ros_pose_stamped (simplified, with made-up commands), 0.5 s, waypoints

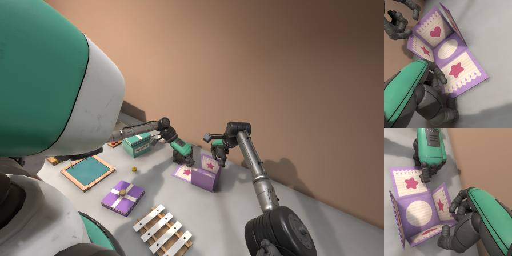R 603 -22 93, -13 -13 -98, 65 74 -18, 16, tips 17 25 106, 17 68 106, 6 44 74, -10 41 66, -21 39 60. L 592 137 -2, 1 -11 -99, -12 99 -11, 17, tips 17 -24 107, 17 -69 108, 6 -43 74, -10 -40 66, -21 -39 60. Base. Camera 53 -205 628, 73 42 -54, 53 -85 6
right_pose: {position: {x: 0.6033, y: -0.0218, z: 0.0931}, orientation: {x: -0.351, y: -0.932, z: 0.084, w: 0.036}}
right_gripper: {position: 0.0158}
right_thumb: {thumb_x: 0.0167, thumb_y: 0.0248, thumb_z: 0.1059}
right_index: {index_x: 0.0173, index_y: 0.0677, index_z: 0.1064}
right_middle: {middle_x: 0.0063, middle_y: 0.0436, middle_z: 0.0742}
right_ring: {ring_x: -0.0097, ring_y: 0.0406, ring_z: 0.0661}
right_little: {little_x: -0.0213, little_y: 0.0392, little_z: 0.0598}
left_pose: {position: {x: 0.5917, y: 0.1372, z: -0.0019}, orientation: {x: -0.059, y: 0.997, z: -0.053, w: 0.001}}
left_gripper: {position: 0.0174}
left_thumb: {thumb_x: 0.0171, thumb_y: -0.0238, thumb_z: 0.1065}
left_index: {index_x: 0.0169, index_y: -0.0695, index_z: 0.1078}
left_middle: {middle_x: 0.0059, middle_y: -0.0431, middle_z: 0.0742}
left_ring: {ring_x: -0.0096, ring_y: -0.0402, ring_z: 0.0656}
left_little: {little_x: -0.0215, little_y: -0.0391, little_z: 0.0596}
base: {forward: 0.0000, left: 0.0000, turn_left: 0.000}

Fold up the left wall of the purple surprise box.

right_pose: {position: {x: 0.6035, y: -0.0232, z: 0.0859}, orientation: {x: -0.352, y: -0.931, z: 0.090, w: 0.040}}
right_gripper: {position: 0.0178}
right_thumb: {thumb_x: 0.0167, thumb_y: 0.0247, thumb_z: 0.1059}
right_index: {index_x: 0.0165, index_y: 0.0716, index_z: 0.1095}
right_middle: {middle_x: 0.0063, middle_y: 0.0436, middle_z: 0.0751}
right_ring: {ring_x: -0.0099, ring_y: 0.0410, ring_z: 0.0663}
right_little: {little_x: -0.0206, little_y: 0.0387, little_z: 0.0593}
left_pose: {position: {x: 0.5932, y: 0.1265, z: 0.0262}, orientation: {x: -0.059, y: 0.995, z: -0.074, w: 0.000}}
left_gripper: {position: 0.0176}
left_thumb: {thumb_x: 0.0174, thumb_y: -0.0240, thumb_z: 0.1069}
left_index: {index_x: 0.0170, index_y: -0.0693, index_z: 0.1079}
left_middle: {middle_x: 0.0059, middle_y: -0.0431, middle_z: 0.0743}
left_ring: {ring_x: -0.0097, ring_y: -0.0404, ring_z: 0.0654}
left_little: {little_x: -0.0212, little_y: -0.0392, little_z: 0.0594}
base: {forward: 0.0001, left: 0.0000, turn_left: 0.000}
